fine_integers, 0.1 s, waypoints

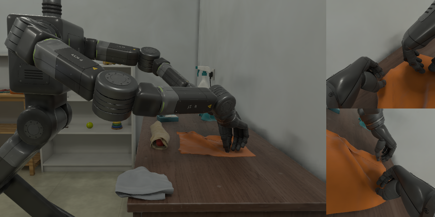R 630 -150 817, 8 11 -99, 62 78 14, 6, tips 15 36 124, 21 57 125, 4 57 125, -13 57 122, -28 60 109. L 679 -34 828, 32 -15 -93, -93 13 -34, 12, tips 15 -33 125, 21 -61 126, 4 -60 125, -12 -61 122, -28 -63 109. Base. Camera 374 -993 1108, 4 98 -18, 100 -3 1
62956,-14979,81678,10160,29196,1999,621,1492,3593,12428,2105,5740,12546,377,5688,12504,-1289,5749,12202,-2776,5960,10893,67854,-3395,82772,-19175,22453,-4940,1214,1495,-3320,12454,2101,-6053,12557,389,-6016,12493,-1246,-6064,12192,-2776,-6276,10905,0,0,0

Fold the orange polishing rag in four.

62983,-15000,81488,10160,29199,1996,916,1418,3370,12479,2108,5743,12549,380,5666,12515,-1291,5742,12204,-2769,5955,10895,67845,-3738,82600,-19202,22560,-4863,1158,1451,-3336,12430,2098,-6032,12629,391,-6009,12495,-1248,-6057,12194,-2760,-6365,10903,33,-2,-1
